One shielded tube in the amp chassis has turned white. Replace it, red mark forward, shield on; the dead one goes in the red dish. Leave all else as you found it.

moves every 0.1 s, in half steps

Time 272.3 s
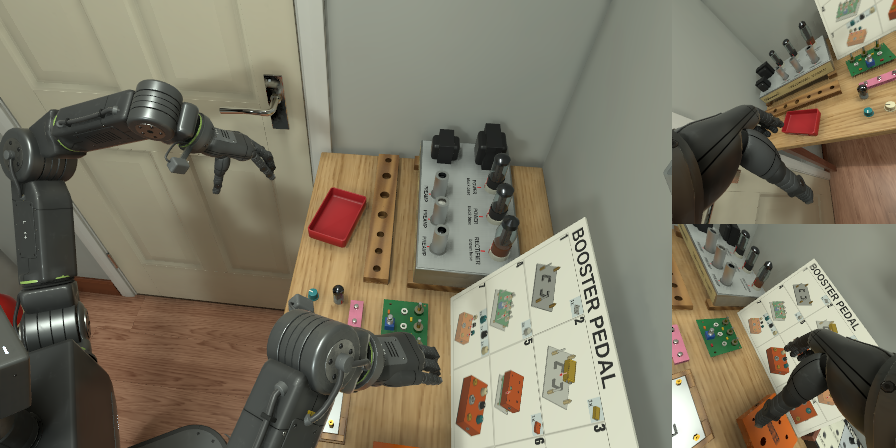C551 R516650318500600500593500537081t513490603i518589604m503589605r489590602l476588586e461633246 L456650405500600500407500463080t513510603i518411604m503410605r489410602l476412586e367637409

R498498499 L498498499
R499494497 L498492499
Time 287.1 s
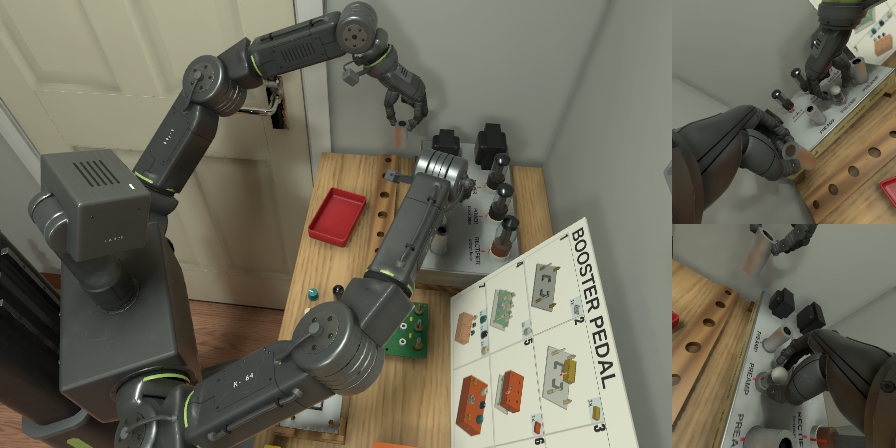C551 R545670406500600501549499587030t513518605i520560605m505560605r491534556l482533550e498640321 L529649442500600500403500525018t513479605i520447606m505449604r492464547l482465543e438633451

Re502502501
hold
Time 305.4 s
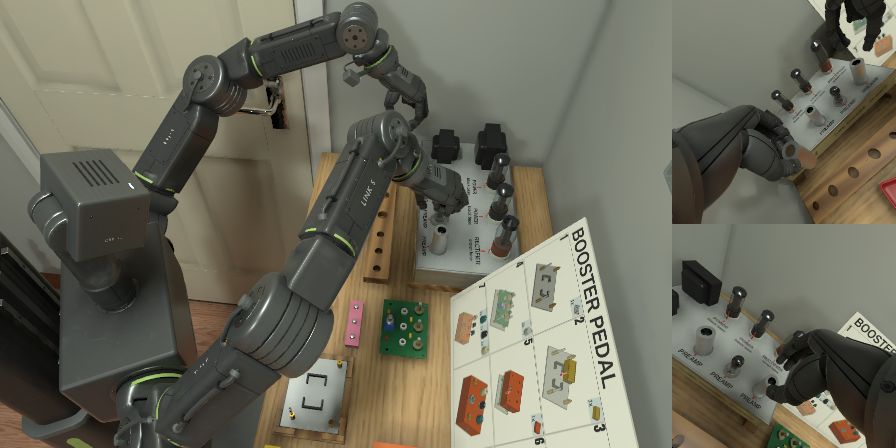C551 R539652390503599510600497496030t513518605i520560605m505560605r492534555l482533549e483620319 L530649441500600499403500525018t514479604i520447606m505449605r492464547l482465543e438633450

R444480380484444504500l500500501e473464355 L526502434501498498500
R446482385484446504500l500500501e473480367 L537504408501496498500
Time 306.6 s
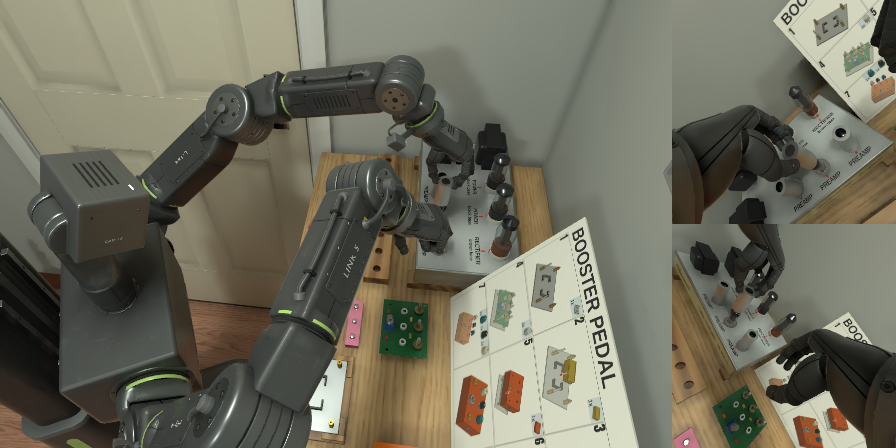C551 R529649368500600500595500531030t513518605i520560605m505560605r492534555l482533550e478616291 L546652406500600500402500520019t513479604i520447606m505448606r492464547l482465543e454631427

Lm500501499
hold
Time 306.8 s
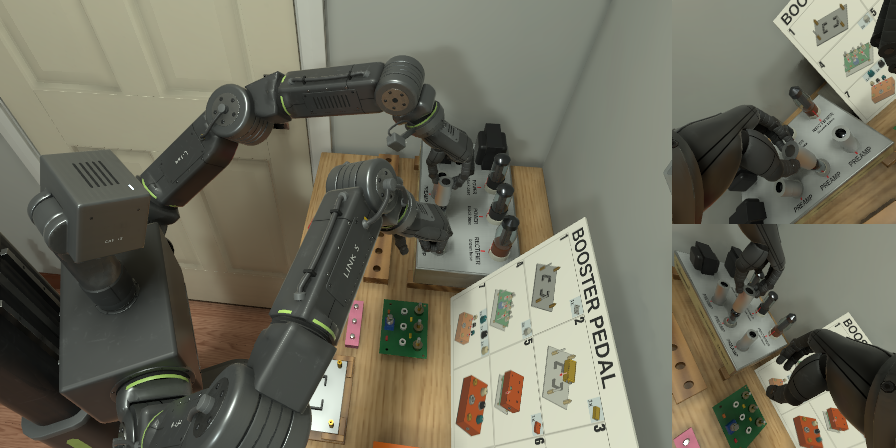C551 R529649368500600500595500531030t513518605i520560605m505560605r492534555l482533550e478616291 L546652406500600500402501520018t513479604i520447606m505449605r492464547l482465543e454631427

hold
hold
R496498502 L496500502
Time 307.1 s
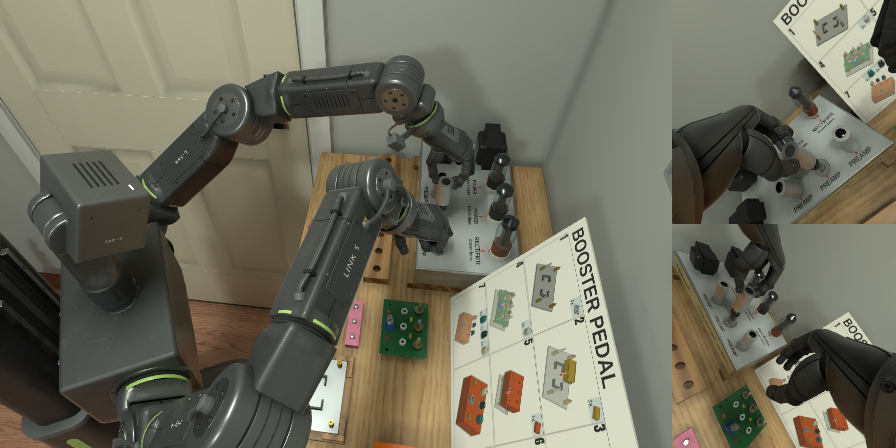C551 R529649368500600500595500531030t513518605i520560605m505560605r492534555l482533550e478616291 L546652406501600500402501520019t513479604i520447606m505449605r492464547l482465543e454631427

hold
hold
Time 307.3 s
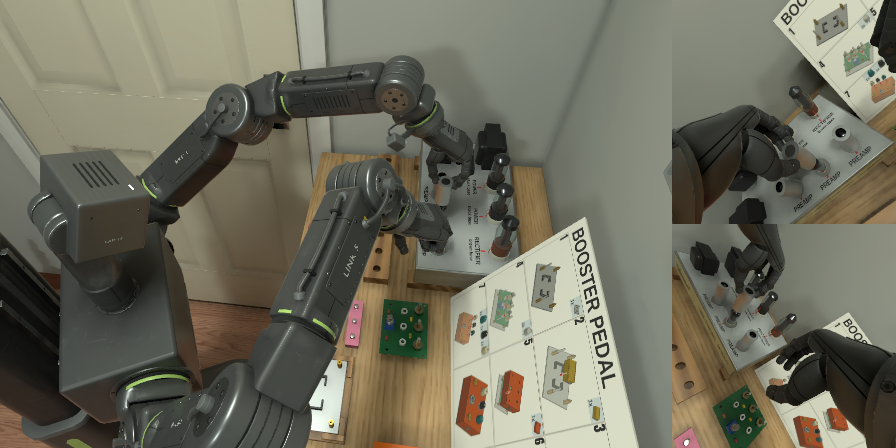C551 R529649368500600500595500531030t513518605i520560605m505560605r492534555l482533550e478616291 L546652406501600500402501521019t513479604i520447606m505449605r492464547l482465543e454631427

hold
hold
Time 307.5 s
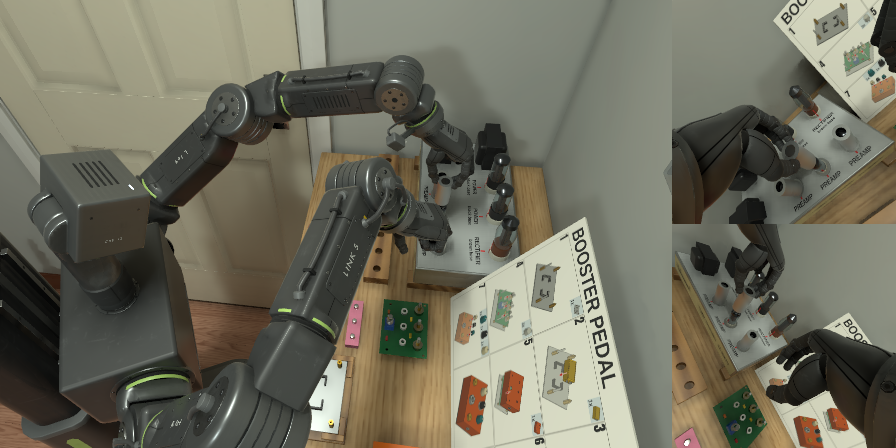C551 R529649368500600500595500531030t513518605i520560605m505560605r492534555l482533550e478616291 L546652406501600500402501521019t513479604i520447606m505449605r492464547l482465543e454631427

L500506504493500503500
L502516508490500505500
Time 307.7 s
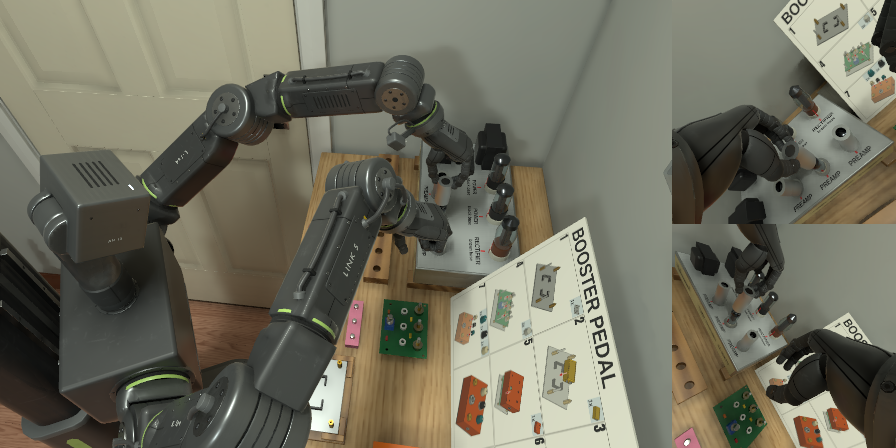C551 R529649368500600500595500531030t513518605i520560605m505560605r492534555l482533550e478616291 L546652406500600498402500520019t513479604i520447606m505449605r492464547l482465543e454632428

L502532508
L501546505493500503500
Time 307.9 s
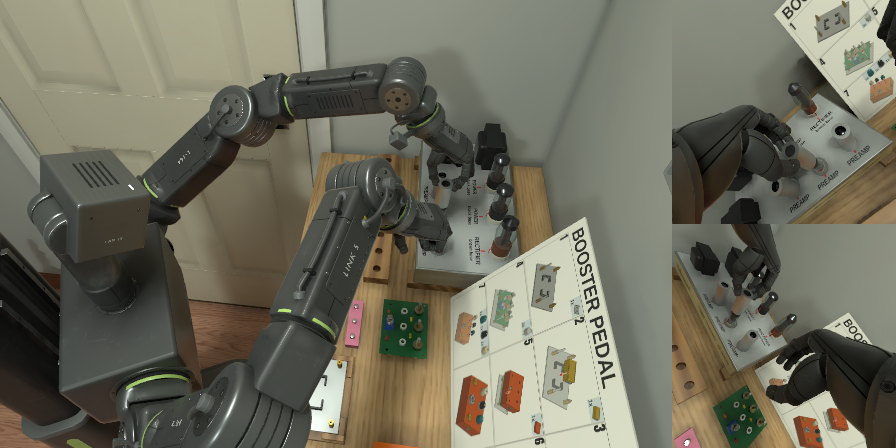C551 R529649368500600500595500531030t513518605i520560605m505560605r492534555l482533550e478616291 L546655407498600495402499521019t513479604i520447606m505449605r492464547l482465543e455633428

L499554502
L497556501
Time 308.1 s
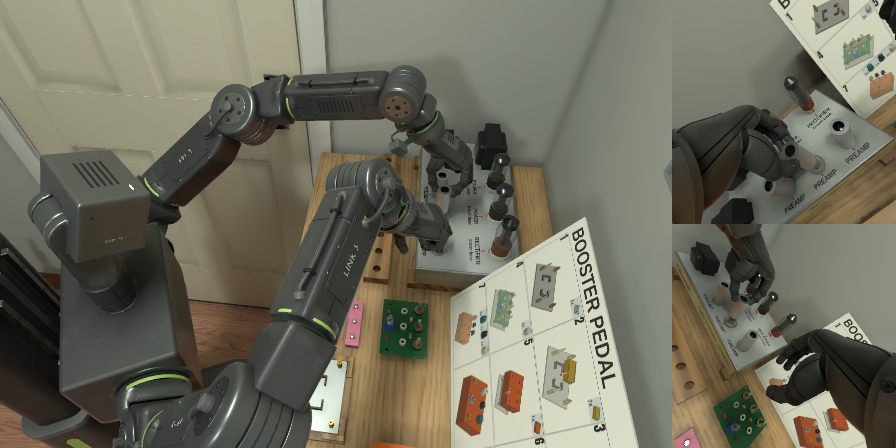C551 R529649368500600500595500531030t513518605i520560605m505560605r492534555l482533550e478616291 L546659407498600495402499521019t513479604i520447606m505449605r492464547l482465543e454634431

L496548500
L496538500e496504514
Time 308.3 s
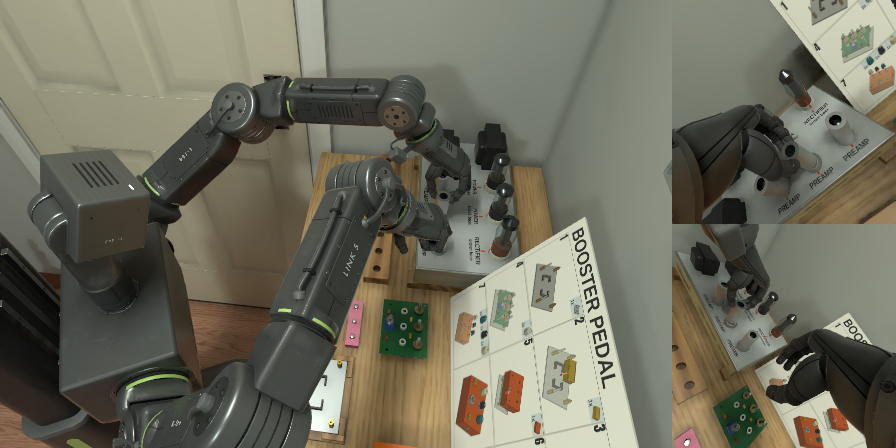C551 R529649368500600500595500531030t513518605i520560605m505560605r492534555l482533550e478616291 L546664407498600495402499520019t513479604i520447606m505449605r492464547l482465543e454636433

L496526500
L497518501
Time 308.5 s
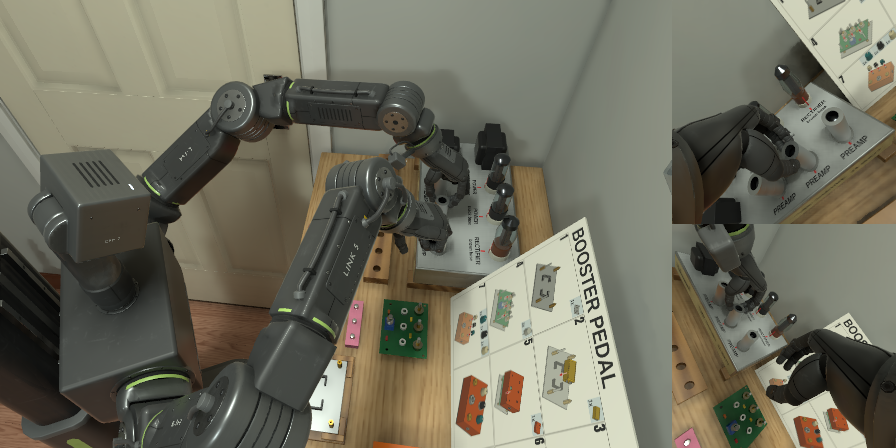C551 R529649368500600500595500531030t513518605i520560605m505560605r492534555l482533550e478616291 L546666407498600494402499521019t513479604i520447606m505449605r492464547l482465543e454635434

L497510501
hold
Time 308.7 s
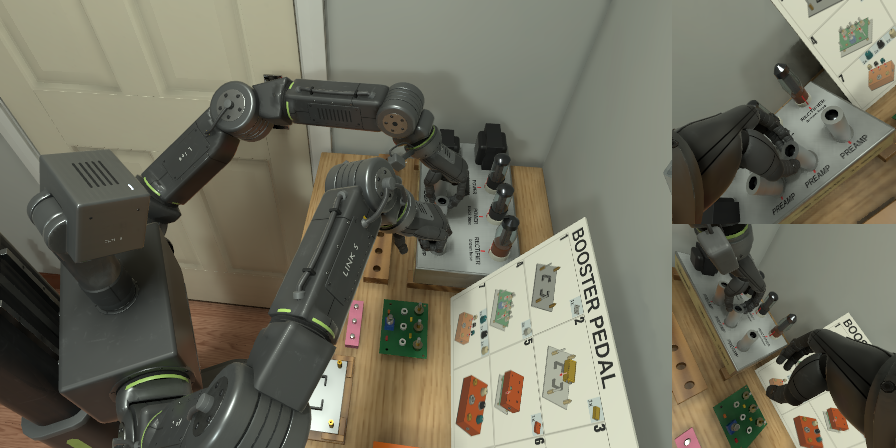C551 R529649368500600500595500531030t513518605i520560605m505560605r492534555l482533550e478616291 L546666407498600494402499521018t513479604i520447606m505449605r492464547l482465543e453635434

hold
Lt502487497i499511497
Lt502485496i499512496m500502500
Li498512496
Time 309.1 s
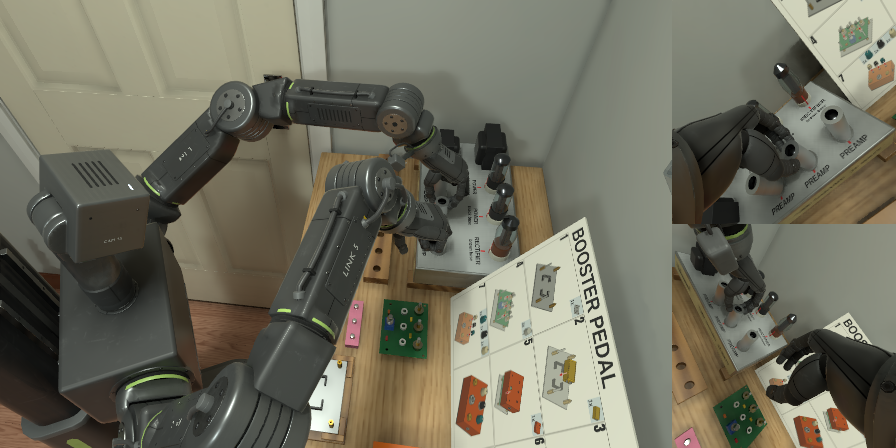C551 R529649368500600500595500531030t513518605i520560605m505560605r492534555l482533550e478616291 L546666407498600494402499520018t513479604i520447606m505449605r492464547l482465543e453635435

Lt501492498i498506498m500501499
L498500499500498500500t500501500i499500500m500500499
L498500499500496500500t500501500i500499500m500499500
L497498501500494500500t500502500i500499500m500498500
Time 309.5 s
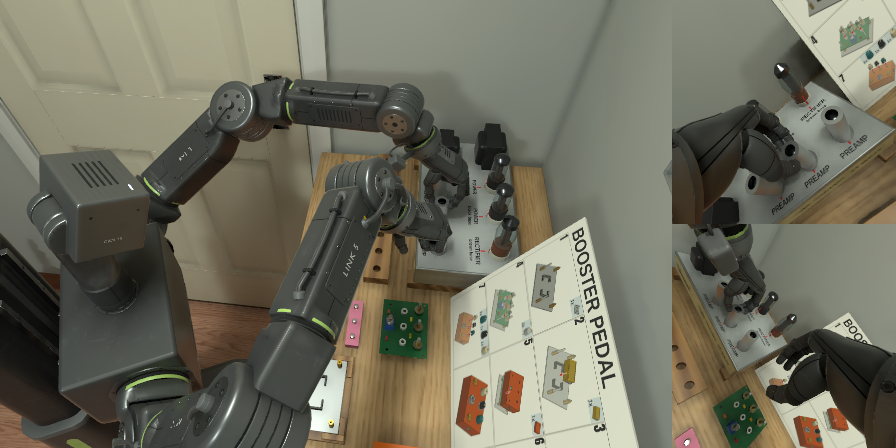C551 R529649368500600500595500531030t513518605i520560605m505560605r492534555l482533550e478616291 L546667407498600494402499520020t513481604i520446606m505449605r492464547l482465543e453635434

L497486501t500502500i500498500m500497500
L497466501t500503500i500497500m500496500
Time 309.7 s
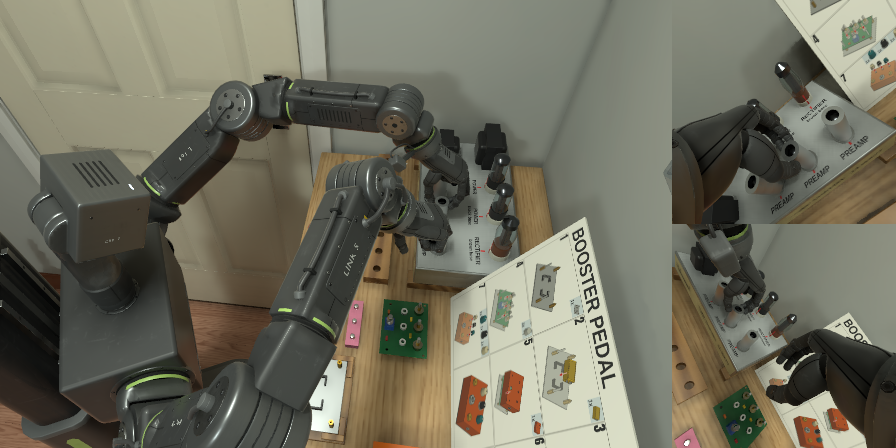C551 R529649368500600500595500531030t513518605i520560605m505560605r492534555l482533550e478616291 L546666407498600494402499518023t513482604i520445606m505447605r492464547l482465543e453635434

L490442505501500498500t500507500i500490499m500489500r500500502l500500502
L477418514503500499500t500505500r500501503l500501503
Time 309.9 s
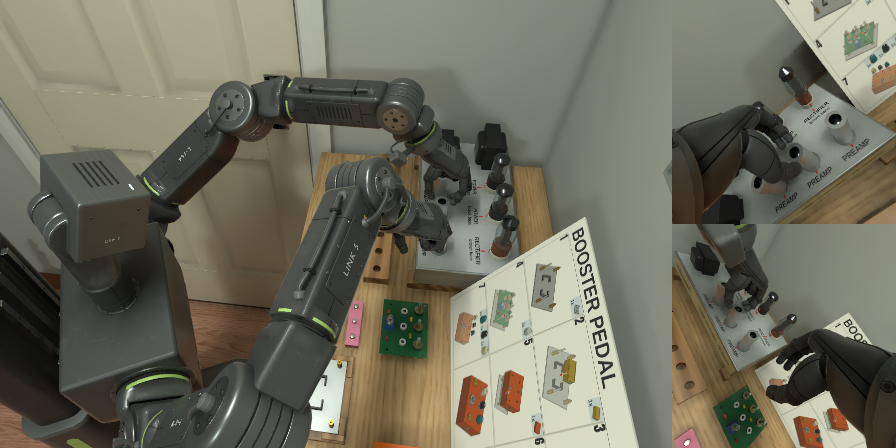C551 R529649368500600500595500531030t513518605i520560605m505560605r492534555l482533550e478616291 L546663407498600494402499518029t513484604i520442606m505443605r492464547l482465543e453634433

L456410530505502499500t500502500r500502506l501502505
L433412548508502498500t500499500i500498500e447460529
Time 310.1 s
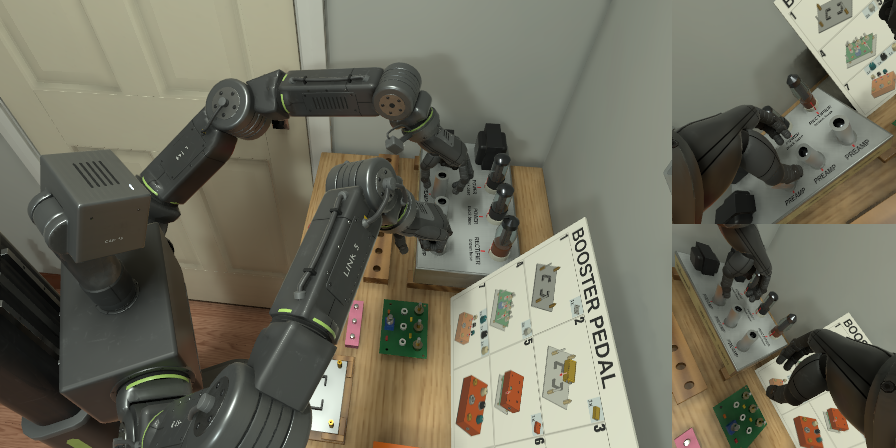C551 R529649368500600500595500531030t513518605i520560605m505560605r492534555l482533550e478616291 L544655409499600495402499518038t513487604i520436605m505437605r492465550l482467546e452632433

L422428556508504498500r500500503l500500503e436460543
L428444552507504497500r500500502l500500501
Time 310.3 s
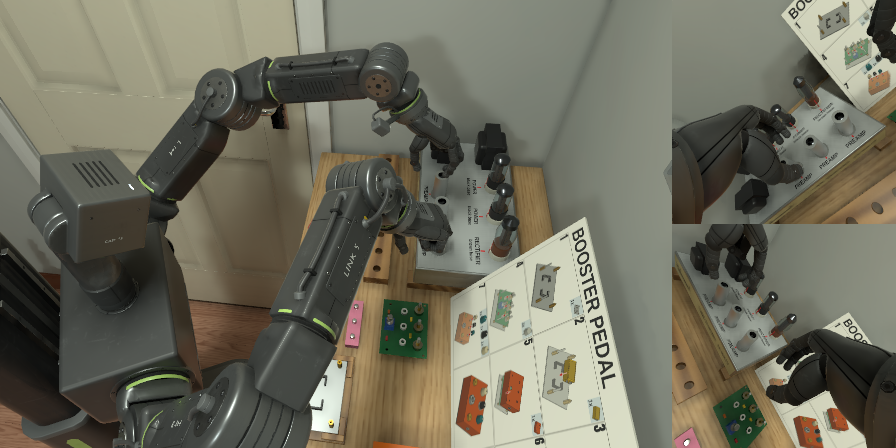C551 R529649368500600500595500531030t513518605i520560605m505560605r492534555l482533550e478616291 L538649413500600498402500519037t513486604i520435605m505436605r492466553l482467548e446628436

L447464538i500501500r500500502l500500502
L471480520503502499500
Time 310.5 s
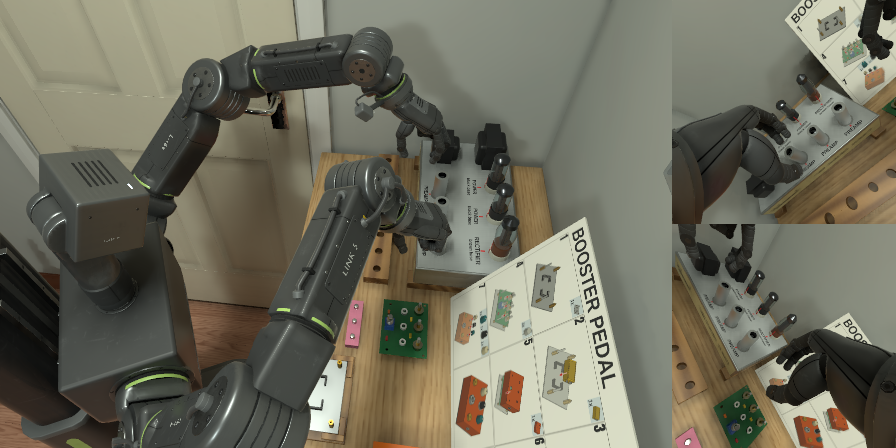C551 R529649368500600500595500531030t513518605i520560605m505560605r492534555l482533550e478616291 L533645417501600499402501520037t513486604i520435605m505436605r492466554l482467549e442626440

L486492508r500500501
hold
